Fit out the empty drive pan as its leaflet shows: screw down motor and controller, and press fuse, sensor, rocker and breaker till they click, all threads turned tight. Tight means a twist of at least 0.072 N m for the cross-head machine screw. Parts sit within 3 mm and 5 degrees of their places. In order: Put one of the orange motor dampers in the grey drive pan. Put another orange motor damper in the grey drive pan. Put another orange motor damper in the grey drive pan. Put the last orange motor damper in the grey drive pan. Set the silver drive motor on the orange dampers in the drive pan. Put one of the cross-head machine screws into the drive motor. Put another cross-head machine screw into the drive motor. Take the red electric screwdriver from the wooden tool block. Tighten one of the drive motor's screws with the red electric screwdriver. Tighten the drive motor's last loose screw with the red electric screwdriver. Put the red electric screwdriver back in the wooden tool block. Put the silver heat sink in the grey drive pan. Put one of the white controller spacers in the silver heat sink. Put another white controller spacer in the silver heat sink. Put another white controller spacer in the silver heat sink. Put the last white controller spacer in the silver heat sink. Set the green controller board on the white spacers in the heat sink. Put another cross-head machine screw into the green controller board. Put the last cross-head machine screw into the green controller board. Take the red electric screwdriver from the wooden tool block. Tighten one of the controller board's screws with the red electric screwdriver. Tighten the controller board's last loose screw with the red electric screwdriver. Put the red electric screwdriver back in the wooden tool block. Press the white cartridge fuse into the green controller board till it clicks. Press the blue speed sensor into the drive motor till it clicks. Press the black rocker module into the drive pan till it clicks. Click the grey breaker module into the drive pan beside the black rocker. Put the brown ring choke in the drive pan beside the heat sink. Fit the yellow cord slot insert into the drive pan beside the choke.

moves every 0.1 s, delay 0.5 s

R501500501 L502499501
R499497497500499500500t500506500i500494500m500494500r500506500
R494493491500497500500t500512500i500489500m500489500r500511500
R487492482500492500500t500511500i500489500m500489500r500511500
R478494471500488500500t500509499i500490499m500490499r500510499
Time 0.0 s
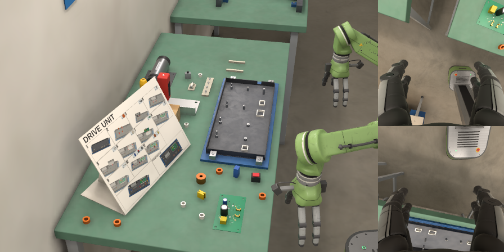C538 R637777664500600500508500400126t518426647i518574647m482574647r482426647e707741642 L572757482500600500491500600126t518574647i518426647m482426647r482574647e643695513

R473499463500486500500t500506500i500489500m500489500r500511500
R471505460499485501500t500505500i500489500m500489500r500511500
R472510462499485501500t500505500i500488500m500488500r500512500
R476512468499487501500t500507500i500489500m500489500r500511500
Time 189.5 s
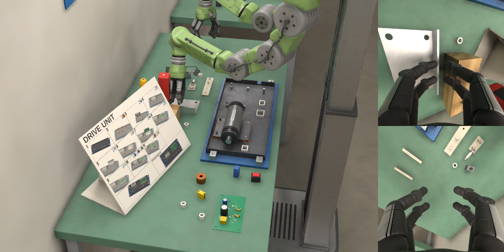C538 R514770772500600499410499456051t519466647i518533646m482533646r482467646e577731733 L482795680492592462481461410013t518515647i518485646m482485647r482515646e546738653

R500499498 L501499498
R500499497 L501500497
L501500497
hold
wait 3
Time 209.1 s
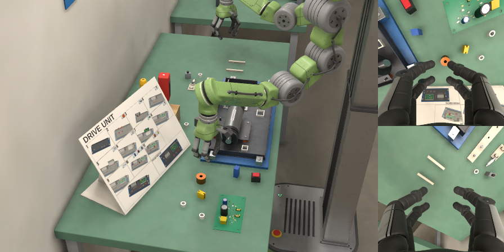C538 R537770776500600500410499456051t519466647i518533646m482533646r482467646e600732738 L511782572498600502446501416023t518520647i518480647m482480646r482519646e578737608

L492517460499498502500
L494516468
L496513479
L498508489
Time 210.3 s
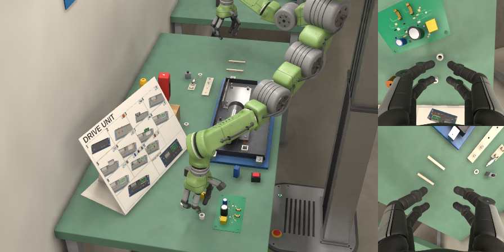C538 R537769776500600500410499456051t519466647i518533646m482533646r482467646e600732738 L503796535494600504448500415023t518520647i518480647m482480646r482520646e563728585

hold
hold
hold
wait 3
L502507503e501511502
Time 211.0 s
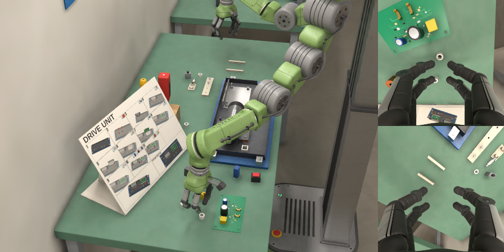C538 R537769776500600500410500456051t519466647i518533646m482533646r482467646e600732738 L503796535494600504448500415023t518520647i518480647m482480646r482520646e563728585

L502515504e501512503
L502521503e500507502
L501520501e499500500
L502517501
L501511501
L501505501
hold
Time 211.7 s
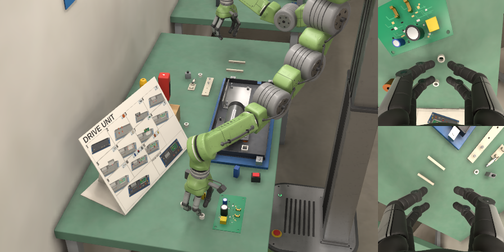C538 R537769776499600500410499456051t519466647i518533646m482533646r482467646e600732738 L503802536494600504448500415023t518520647i518480647m482480646r482520646e564732585

hold
hold
Li500499500
hold
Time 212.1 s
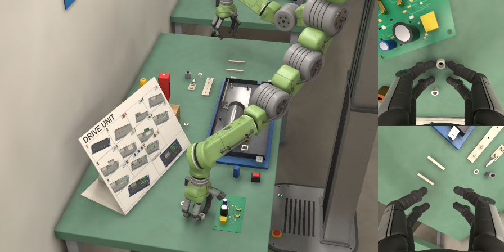C538 R537769776500600500410499456051t519466647i518533646m482533646r482467646e600732738 L503808536494600504448501415023t518520647i518480647m482480646r482520646e563732585

Lt500501500
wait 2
Lt500496500i500504500m500505500r500495500
L501500500499500501500
Lt500495500i500505500
Lt500495500i500505500m500505500r500495500
L501500500t500495500i500505500m500505500r500495500
Lt501500500i500502500r500495500
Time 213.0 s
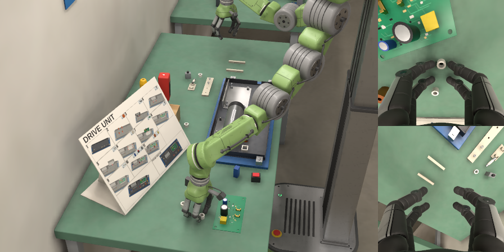C538 R537769776500600500410499456051t519466647i518533646m482533646r482467646e600732738 L503808536494600504448500415023t518520647i518481646m482481646r482519646e563732585

L501499500t500501500i500501500m500505500r500495500
L501495500m500505500r500495500
L501487500m500505500r500495500
L502477501m500505500r500496500
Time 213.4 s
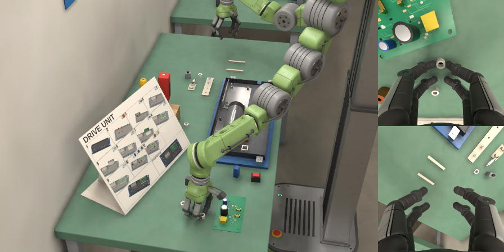C538 R537769776500600500410499456051t519466647i518533646m482533646r482467646e600732738 L503807536494600503448499415015t518514647i518483647m482487647r482513647e564732585

L502469504501501500500t500496499i500506498m500504498r500496498
L505469519503506500500t500492497i500511496m500508495r500492495
L508471535504511499500t500490496i500515494m500512493r500488493
L509477545505513499500
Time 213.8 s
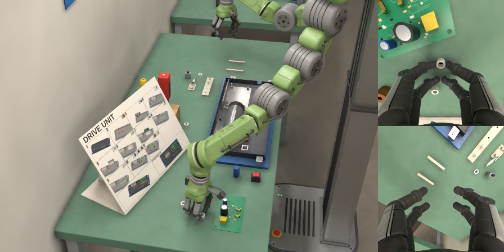C538 R537769776500600500410500456051t519466647i518533646m482533646r482467646e600732738 L503805536494600503448499415016t518515647i518483647m482492647r482507647e564732586

L508481549505513499500t500491496
L507486551504512499500
L507489551504510499500
L508492552504509499500
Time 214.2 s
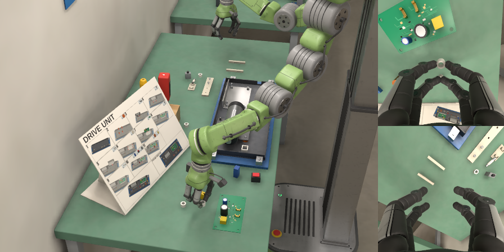C538 R537769776500600500410500456051t519466647i518533646m482533646r482467646e600732738 L505791546494600507439502421012t518514646i518485646m482494645r482505645e567733590

L508493552503508499500
L507495552503507498500
L507496552502506498500
L507497553502505499500
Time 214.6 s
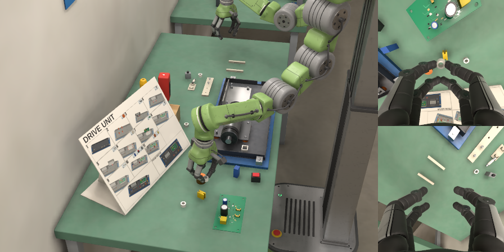C538 R537770776500600500410500456051t519466647i518533646m482533646r482467646e600732738 L508786568496599513427506432012t518513646i518485646m482494645r482505645e573736601

L507498553502504499500
L507498552502503499500
L507498552
L507498552501501499500
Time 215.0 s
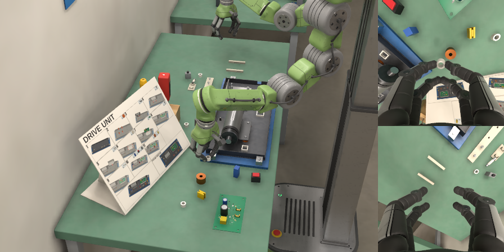C538 R537769776500600500410500456051t519466647i518533646m482533646r482467646e600732738 L510784588499599515422508438012t518513646i518485646m482494645r482505645e579738611

L508499552
L508498552
L508498552501499500500
L509498551501498500500
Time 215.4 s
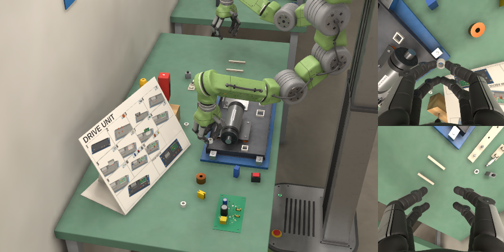C538 R537770776500600500410500456051t519466647i518533646m482533646r482467646e600732738 L513783610500599516419509442012t518513646i518485646m482494645r482505645e585741619

L511498551500498499500
L512498551500497499500
L513498550500496500500
L516500549499495500500
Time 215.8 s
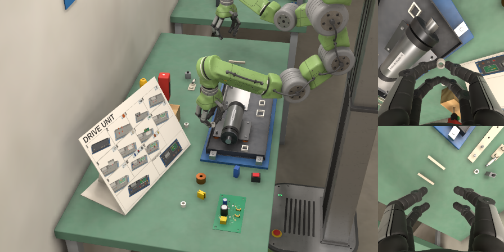C538 R537770776500600500410500456051t519466647i518533646m482533646r482467646e600732738 L516782633500599516419510442012t518513646i518485646m482494645r482505645e589743624

L519502548499493500500
L524505545498491501500
L529510541498490501500
L535516533498488501500
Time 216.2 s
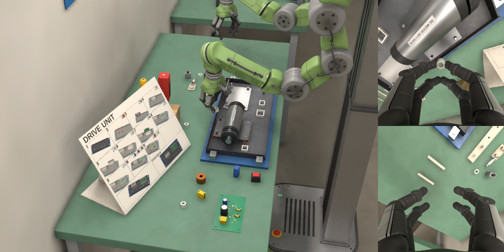C538 R537770776500600500410499456051t519466647i518533646m482533646r482467646e600732738 L520781656500599515422509438012t518513646i518485646m482494645r482505645e591745629

L538522524497487501500
L536524514497488501500
L531522507498490501500
L522517502498492500500
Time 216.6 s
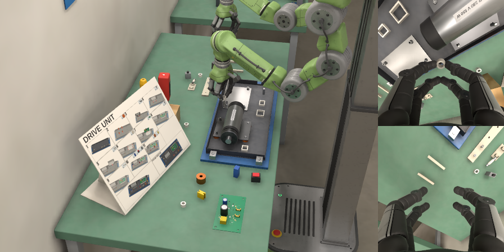C538 R537770776500600500410499456051t519466647i518533646m482533646r482467646e600732738 L530784675497599510431506428012t518513646i518485646m482494645r482505645e594749632

L513511500499495500500
L506505499
hold
L501500499
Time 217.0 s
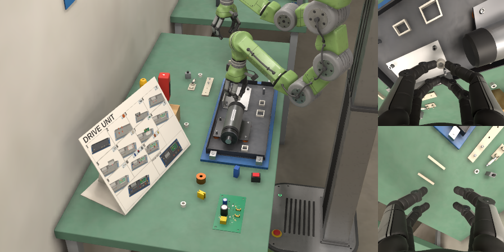C538 R537770776500600500410499456051t519466647i518533646m482533646r482467646e600732738 L545794683494600504444500417012t518513646i518485646m482494645r482505645e603754629

hold
hold
hold
hold
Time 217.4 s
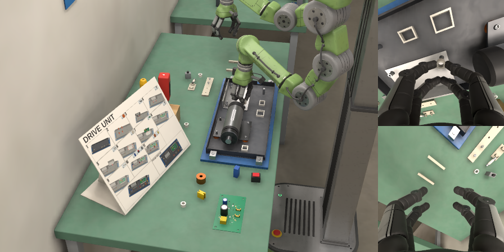C538 R537770776500600499410499456051t519466647i518533646m482533646r482467646e600732738 L548797683494600503448499414012t518513646i518485646m482494645r482505645e605755628

hold
hold
hold
hold
L501500498
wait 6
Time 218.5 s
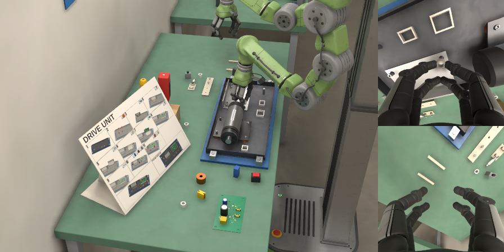C538 R537770776500600500410499456051t519466647i518533646m482533646r482467646e600732738 L548797683494600503448500415012t518513646i518485646m482494645r482505645e605755628

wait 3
L501501499
L501503499
L500504499
L500505499
L501505499
L501505499
L501504499
L501504499
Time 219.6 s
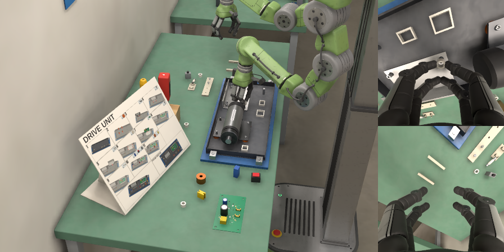C538 R537770776500600500410499456051t519466647i518533646m482533646r482467646e600732738 L548798683494600503448500415012t518513646i518485646m482494645r482505645e605755628

L501505499
L500505499
L500503499
hold
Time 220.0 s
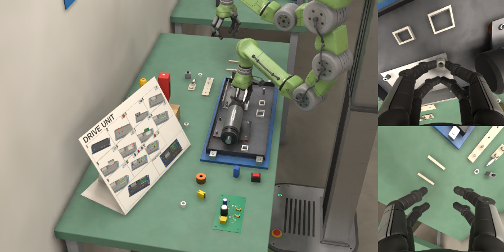C538 R537770776500600500410499456051t519466647i518533646m482533646r482467646e600732738 L548800683494600503448499415012t518513646i518485646m482494645r482505645e605755627

L501501499
hold
hold
L501500499
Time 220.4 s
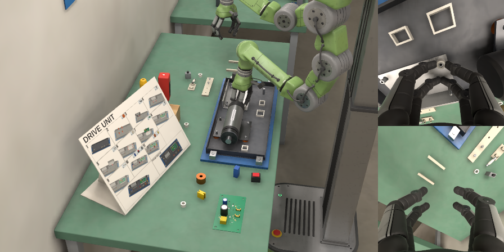C538 R537770776500600500410499456051t519466647i518533646m482533646r482467646e600732738 L548802683494600503448500415012t518513646i518486646m482494645r482505645e605756627

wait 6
Lm500510495r500490495
Lt500493498i500509497m500507497r500493497
Lt500498499i500503499m500501499r500499499
Lt500501500i500499500m500498500r500502500
Lt500501500i500499500m500497500r500503500
Lt500502500i500498500m500497500r500503500
Lt500502500i500497500m500497500r500503500
Lt500504499i500495500m500496500r500504500
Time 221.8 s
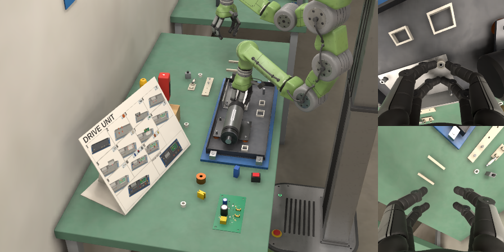C538 R537770776500600500410499456051t519466647i518533646m482533646r482467646e600732738 L548802683494600503448500414012t518514647i518486646m482494646r482506646e605756627

Lt500502500i500494501
Lt500500499i500494501
Lt500499500i500495501
Lt500499500m500501500r500499500
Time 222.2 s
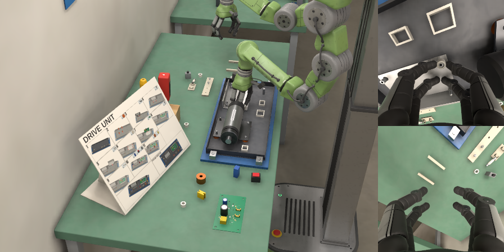C538 R537770776500600500410499456051t519466647i518533646m482533646r482467646e600732738 L548802683494600503448500415017t518517647i518484646m482490646r482510646e605756627

Lm500501500r500499500
hold
hold
R497498496500495500500t500503500i500497500m500497500r500503500 L501495500
R493498492500489500500t500509500i500492500m500492500r500509500e497491499 L501490500e499500501
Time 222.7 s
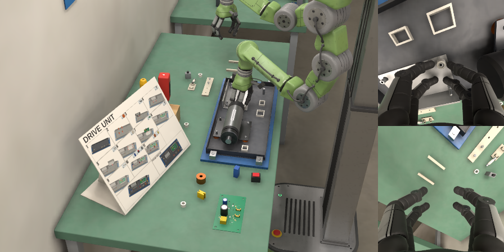C538 R537770776500600500410499456051t519466647i518533646m482533646r482467646e600732738 L548802683494600503448500415022t518518646i518479646m482488646r482511646e605756627

R488502487499482499500t500512500i500489500m500489500r500512500e494487498 L501484499i500501500m500495500r500505500e498498503
R483507483499475499500t500505500i500496500m500496500r500504500 L502479498i500504500m500494501r500506501
R478512480499470499500t500510497i500486497m500486497r500514496 L507473496499501498500t500501500r500506501
R477518479499468499500t500502500i500499500m500499500r500502500 L512469494498502497500m500497501
R476521479499467499500t500502501i500497501m500497501r500502501 L515471493498502497500
R477524478499467499500t500509497i500488496m500488496r500512496 L515477493498502497500m500499500r500501500
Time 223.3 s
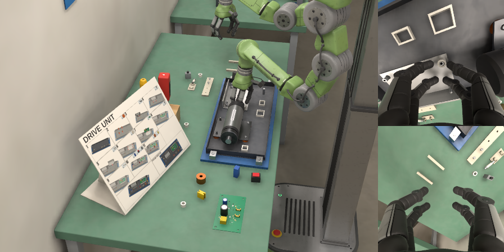C538 R535770774500600499416500446041t519472647i518529646m482529646r482472647e598729738 L549799683494600503448500415024t518518646i518478646m482488646r482511646e605755627

R477526478499468500500t500501500i500500501m500500501r500500501 L512485495498501497500
R477528478500468500500i500502501m500502501 L509492496498501498500
R480527481500472500500t500495502
R484525484500477500500 L502500499500500499500
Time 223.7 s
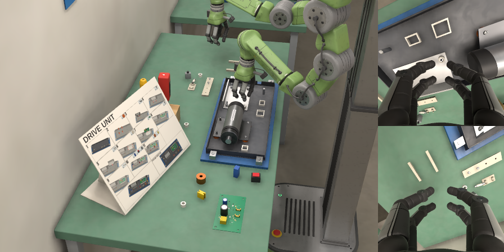C538 R524778765504600498454500411025t519480646i518521646m482521646r482480646e591729736 L553786681496600502446500416021t518519646i518481646m482482647r482518646e605751627

R489519490500484500500
R494512494500491501500r500499500
R499505497
L502499499
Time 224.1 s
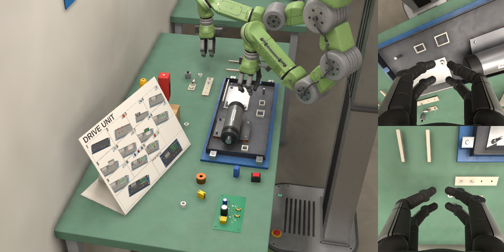C538 R515788756507600500494500400021t519482646i518519646m482519646r482482646e583730734 L557782679499600500445499417021t518519646i518481646m482482646r482518646e606747627

hold
hold
hold
hold
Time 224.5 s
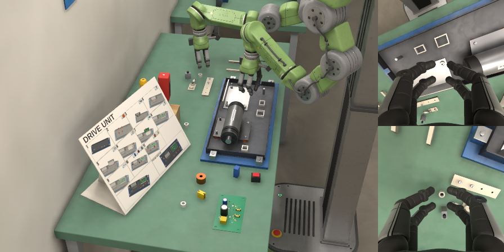C538 R510796753508600501515500401023t519480646i518520646m482520646r482480647e581731733 L556782679500600500445500416021t518519646i518481646m482482646r482518646e606747627

hold
R501500500
hold
R501499501
